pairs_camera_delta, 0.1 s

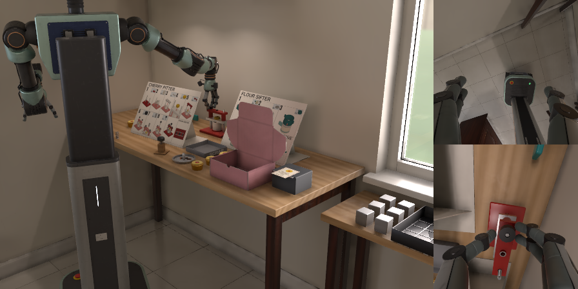R -35 -212 2619, 1 95 32, 56 -27 78, 31, tips 0 -24 145, 12 23 147, -12 23 146. L -893 -141 2413, 1 95 32, 95 -11 29, 126, tips 0 75 145, 12 -74 147, -12 -74 147. Base. Camera 796, -1 -95 -32

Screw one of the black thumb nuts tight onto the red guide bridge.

R: position x=+1 y=+1 z=+0 rotation rx=-0.4 ry=-27.5 rz=-9.3 grip=-1 thumb thumb_x=+0 thumb_y=+1 thumb_z=+0 index index_x=+0 index_y=-1 index_z=+0 middle middle_x=+0 middle_y=+0 middle_z=+0 | L: position x=+0 y=+0 z=+0 | base forward=+0 left=+0 turn_left=+0.0
